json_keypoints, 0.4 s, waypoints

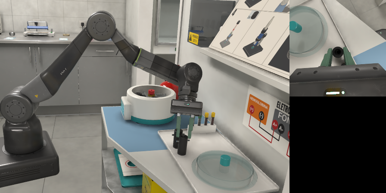R 557 -383 80, -30 -39 -87, -81 59 1, 29. Base. Camera -16 -1128 532, 45 83 -32, 88 -46 5
{"arm": {"points": [592.3, -336.0, 184.3, 576.5, -397.9, 79.7, 536.8, -368.6, 80.1]}, "base": [0.0, 0.0, 0.000]}

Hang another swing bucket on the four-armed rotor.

{"arm": {"points": [592.9, -330.7, 261.6, 575.2, -390.4, 157.0, 541.4, -366.6, 157.3]}}
